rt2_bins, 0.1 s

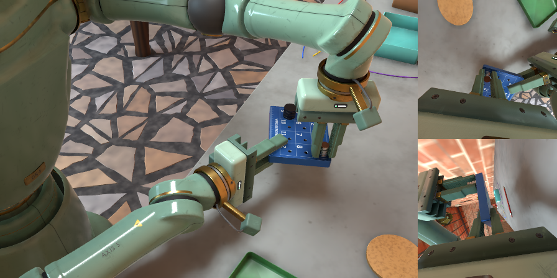R 635 140 99, 38 92 -2, -1 -1 -100, 15. L 708 151 120, -1 -2 -100, -89 -46 2, 15. Camera 807 -403 646, -35 63 -69, 88 48 -1

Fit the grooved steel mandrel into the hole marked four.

0 128 128 128 128 128 128 254 128 128 128 128 128 128 254
